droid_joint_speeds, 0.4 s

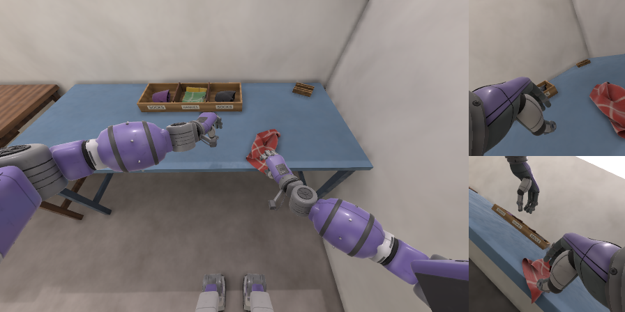R joints 23 42 -49 104 -48 -28 88, 470 -126 58, 57 17 -81, 77 25 59, 39, tips 15 20 124, 21 74 125, 4 74 125, -13 74 122. L joints 76 41 -86 100 6 -42 84, 572 67 148, 33 -24 -91, -91 17 -37, 31, tips 15 -24 124, 21 -70 126, 4 -70 125, -13 -70 122. Torso joints 497. Base. Head 0 54. Camera 122 0 600, 59 0 -81, 0 -100 0

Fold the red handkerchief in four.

[-0.39, -0.55, 0.31, -0.37, -1.45, -0.30, 0.91, 0.53, 0.000, -0.007, 0.000, 0.000, 0.004, 0.000, 0.000, 0.009, 0.000, 0.000, 0.009, 0.000, 0.00, 0.00, 0.00, 0.00, 0.00, 0.00, 0.00, 0.68, 0.000, 0.000, 0.000, 0.000, 0.000, 0.000, 0.000, 0.000, 0.000, 0.000, 0.000, 0.000, 0.000, 0.000, 0.000, 0.000, 0.00, 0.00]
